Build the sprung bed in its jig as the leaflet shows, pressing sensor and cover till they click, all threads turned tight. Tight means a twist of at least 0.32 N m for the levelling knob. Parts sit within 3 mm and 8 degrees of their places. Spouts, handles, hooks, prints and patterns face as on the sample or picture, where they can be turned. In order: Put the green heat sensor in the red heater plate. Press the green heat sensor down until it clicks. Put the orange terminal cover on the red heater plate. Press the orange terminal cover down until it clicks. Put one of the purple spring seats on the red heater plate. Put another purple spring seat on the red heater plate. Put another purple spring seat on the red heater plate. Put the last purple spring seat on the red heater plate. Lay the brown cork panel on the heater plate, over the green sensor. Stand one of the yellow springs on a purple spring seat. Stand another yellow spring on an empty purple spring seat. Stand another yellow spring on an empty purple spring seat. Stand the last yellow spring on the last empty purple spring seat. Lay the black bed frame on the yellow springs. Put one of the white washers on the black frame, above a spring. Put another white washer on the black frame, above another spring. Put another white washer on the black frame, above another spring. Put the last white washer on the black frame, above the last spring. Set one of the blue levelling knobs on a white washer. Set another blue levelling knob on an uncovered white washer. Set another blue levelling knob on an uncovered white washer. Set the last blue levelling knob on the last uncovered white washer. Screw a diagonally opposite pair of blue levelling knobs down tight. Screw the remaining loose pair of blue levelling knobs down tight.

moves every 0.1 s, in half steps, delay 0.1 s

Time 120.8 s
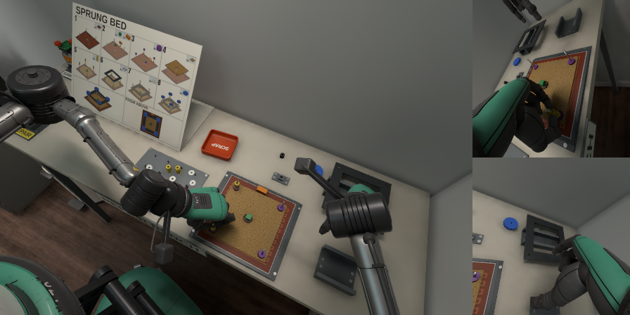C556 R562626302499600501578500563059t515497624i515597625m506543574r490540566l479539560e543586200 L496646302504600500403504476004t518468607i519442608m506456567r490458559l478460554e405596352

Lt500505500i499493500m500500501r500500501l500500501
Li499493500m500501504r500500502l500501502
Lt500502500m500501505r500500503l500501504
Lm500500505r499500503l501501504
L500496500m500500504
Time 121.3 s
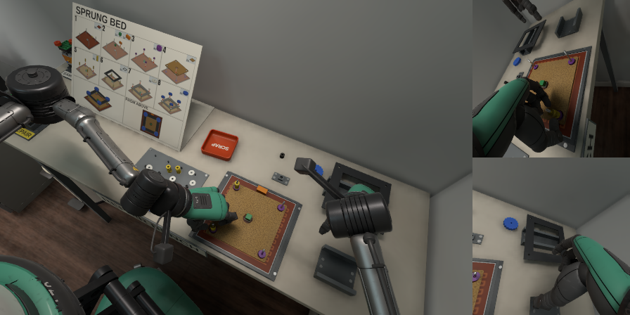C556 R562626302499600501578500563059t515497624i515597625m506543574r490540566l479539560e543586200 L496646302504600500403504476013t518473607i518434608m506457570r490458561l478461556e405596352

L497484503500498500500r500500502
L490474510500494500500r500500502l500500501
L476480527501482501500e479484506
L462492544501472501500r500501501e464488509
L453498555500466500500r500501501e453494508
